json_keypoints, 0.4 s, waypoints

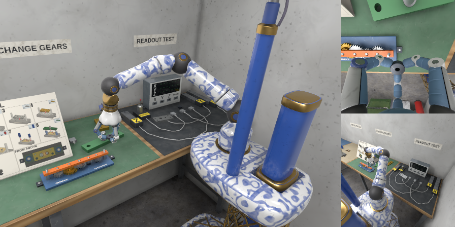R 381 456 106, 4 3 -100, -50 -86 -5, 23, tips 0 -21 132, 17 9 131, -17 9 131. Base. Camera -456 824 704, 68 -57 -45, -61 -79 7
{"arm": {"points": [376.0, 451.6, 226.1, 392.1, 474.5, 107.5, 370.3, 437.0, 105.2], "thumb": [0.0, -20.8, 131.8], "index": [16.8, 9.3, 131.2], "middle": [-17.2, 8.6, 131.3]}, "base": [0.0, 0.0, 0.000]}

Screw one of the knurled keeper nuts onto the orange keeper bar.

{"arm": {"points": [377.6, 486.4, 226.0, 383.2, 499.3, 106.0, 370.8, 473.2, 106.1], "thumb": [0.0, -12.1, 126.7], "index": [6.0, 2.4, 123.6], "middle": [-5.8, 2.2, 124.3]}, "base": [-0.1, -0.1, 0.000]}
